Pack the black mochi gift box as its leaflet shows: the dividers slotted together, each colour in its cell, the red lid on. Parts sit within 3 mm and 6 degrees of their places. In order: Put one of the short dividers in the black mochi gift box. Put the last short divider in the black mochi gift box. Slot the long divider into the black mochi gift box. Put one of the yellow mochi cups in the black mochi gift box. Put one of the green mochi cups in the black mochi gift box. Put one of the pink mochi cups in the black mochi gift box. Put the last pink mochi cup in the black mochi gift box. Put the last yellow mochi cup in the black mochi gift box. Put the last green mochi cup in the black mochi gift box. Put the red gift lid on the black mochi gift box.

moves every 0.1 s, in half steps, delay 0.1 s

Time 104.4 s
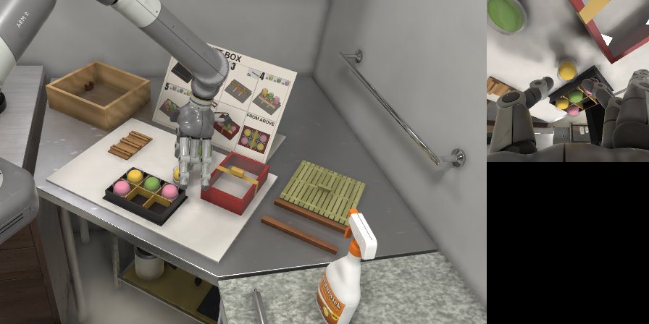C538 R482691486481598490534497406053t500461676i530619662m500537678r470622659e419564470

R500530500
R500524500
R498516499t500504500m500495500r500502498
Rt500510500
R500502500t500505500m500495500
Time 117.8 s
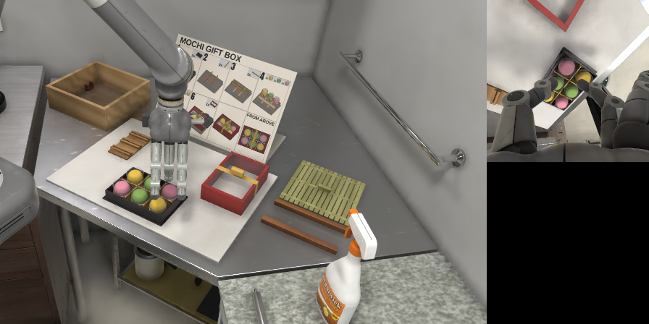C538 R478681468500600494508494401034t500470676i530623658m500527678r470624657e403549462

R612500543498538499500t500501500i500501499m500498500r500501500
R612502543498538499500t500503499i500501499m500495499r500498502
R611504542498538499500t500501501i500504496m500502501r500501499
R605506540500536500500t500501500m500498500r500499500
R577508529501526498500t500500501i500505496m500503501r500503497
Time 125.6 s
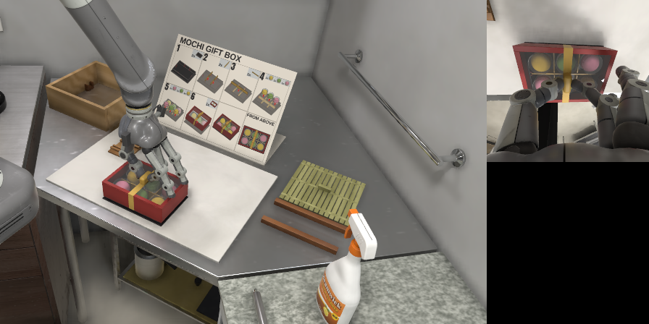C538 R460688466508600495590491457010t500481675i530595677m500515676r470595676e402538448

R500508500
hold
hold
R500502500t500507497m500489496
R500502500500498500500t500501500m500498500
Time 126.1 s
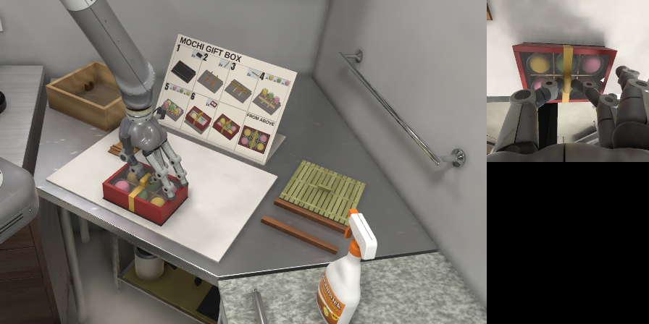C538 R461690466508600495590491457010t500481675i530595677m500515676r470595676e403539449

Rt500499500m500501500
Rt500498500m500502500
R500498500t500496500m500503500
R500496500t500494500i500506497m500506500r500505497
R500490500500502500500t500493500i500517491m500507500r500516492
R500482500i500519489m500506501r500517491
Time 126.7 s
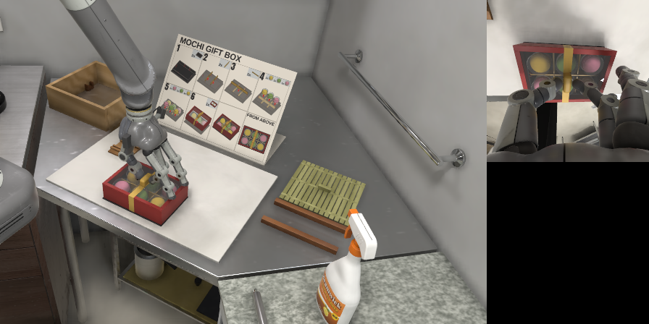C538 R461689466508600495590491458019t500477675i530595676m500519677r470595676e403539449

R500460500i500516490r500520488
R499436497t500499501i500513490r500515489
R496424494i500511491r500511491
R494422489r500506495
R492422483r500503497
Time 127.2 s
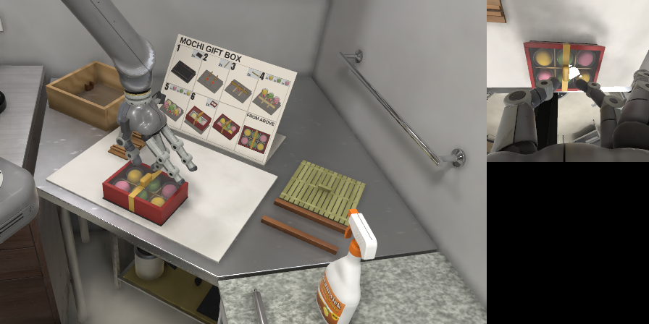C538 R460676466508600496590491457029t500472676i530620661m500525678r470621660e397533439

R491428481i500502498m500501500
R493450486
R497474492
R501490498r500503497
R500496500r500503497
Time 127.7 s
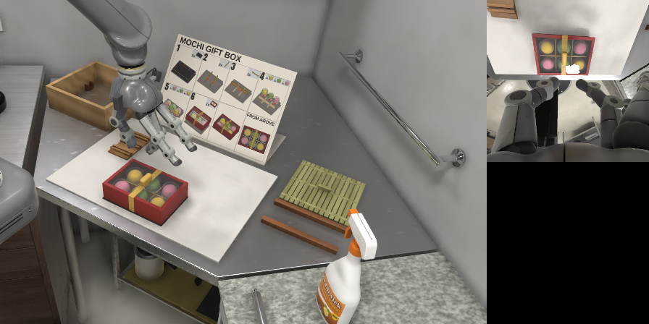C538 R458660462508600496590491457030t500472676i530624657m500526678r470620661e393526421

hold
Rr500503497
Rr500503497
Rr500503497
Rr500507494
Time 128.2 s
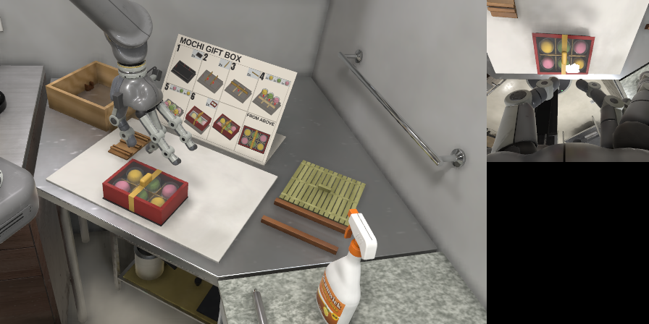C538 R458660462508600495590491457030t500472676i530624657m500526678r470618663e393526420

hold
Rr500508493
Rr500503497
hold
hold
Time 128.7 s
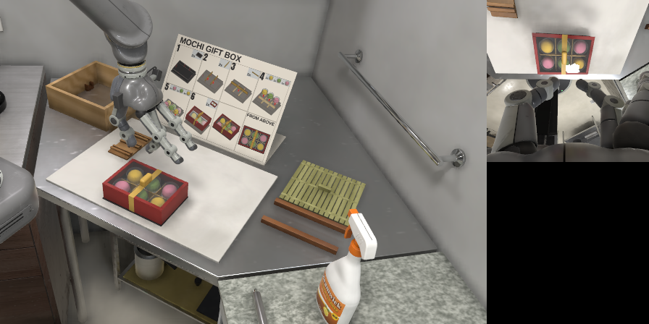C538 R458660462508600495590491457030t500472676i530624657m500526678r470624657e393526420

hold
hold
hold
hold
hold
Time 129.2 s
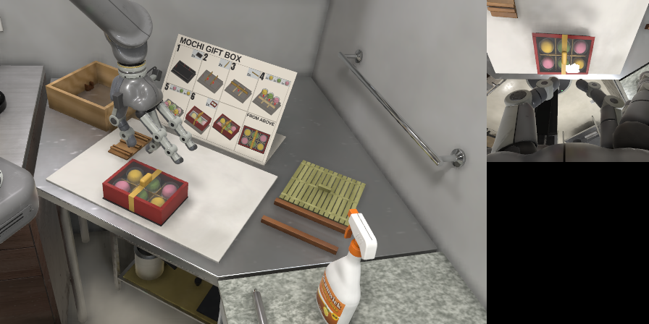C538 R458660462508600495590491457030t500472676i530624657m500526678r470625657e393526420

done
